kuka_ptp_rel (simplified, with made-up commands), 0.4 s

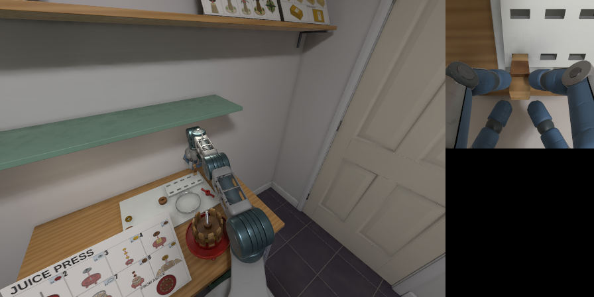R joints 37 -28 69 27 -5 72 -48, 792 -178 116, 23 0 -97, 70 70 16, 34, tips 0 -26 158, 27 0 157, 0 27 157, -26 0 157. Torso joints 590. Base. Camera 14 114 781, 69 -46 -55, -55 -83 0

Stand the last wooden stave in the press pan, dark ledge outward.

PTP_REL {A1 0.32, A2 -0.43, A3 0.55, A4 0.26, A5 0.32, A6 -0.81, A7 -0.23}
GRIP(20.2)
SET_thumb({thumb_x 0.0, thumb_y 8.6, thumb_z 0.0})
SET_index({index_x -7.4, index_y 0.0, index_z 0.7})
SET_middle({middle_x 0.0, middle_y -6.6, middle_z 1.1})
SET_ring({ring_x 7.9, ring_y 0.0, ring_z 0.2})
